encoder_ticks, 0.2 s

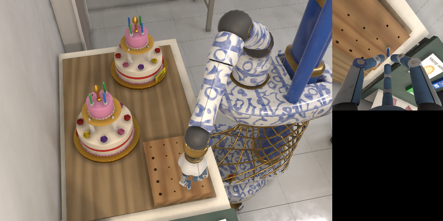R joints -42 41 10 95 -11 45 -44, 393 376 133, 2 -1 -100, -20 98 -2, 18, tips 0 -17 147, 15 8 146, -15 8 147. Torso joints 534. Base. Camera 580 899 1217, -12 -60 -79, -98 19 0
1568,2510,2159,3127,1923,2560,1546,18,0,-17,147,15,8,146,-15,8,147,534,0,0,2048

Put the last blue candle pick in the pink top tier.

1566,2523,2156,3130,1920,2544,1550,17,0,-16,146,15,8,146,-15,8,147,534,0,0,2048
